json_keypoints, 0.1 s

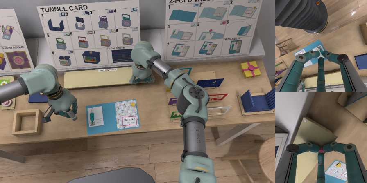R 620 -222 32, 0 0 -100, -99 11 0, 12, tips 0 -14 131, 13 7 131, -12 7 131. L 464 95 164, -23 -11 -97, 5 99 -12, 9, tips 0 13 147, 11 -6 146, -11 -6 147. Base. Camera 127 -97 1081, 38 -8 -92, -21 -98 0
{"right": {"points": [619.6, -221.7, 152.1, 636.0, -223.6, 32.2, 604.1, -219.9, 32.1], "thumb": [0.0, -13.6, 131.3], "index": [13.2, 7.2, 131.3], "middle": [-11.8, 6.6, 131.4]}, "left": {"points": [491.8, 108.3, 279.9, 464.4, 109.7, 162.1, 462.9, 80.7, 165.8], "thumb": [0.0, 12.8, 146.9], "index": [10.7, -6.1, 146.5], "middle": [-11.2, -6.3, 146.8]}, "base": [0.0, 0.0, 0.000]}

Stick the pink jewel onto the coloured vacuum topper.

{"right": {"points": [620.3, -221.5, 154.4, 630.6, -222.7, 34.5, 610.7, -220.5, 34.4], "thumb": [0.0, -12.9, 130.7], "index": [9.2, 5.3, 129.6], "middle": [-7.4, 4.6, 129.6]}, "left": {"points": [492.4, 108.3, 279.6, 465.0, 109.8, 161.9, 463.4, 80.6, 165.6], "index": [10.4, -6.1, 146.9], "middle": [-10.8, -6.3, 146.7]}, "base": [0.0, -0.1, 0.000]}
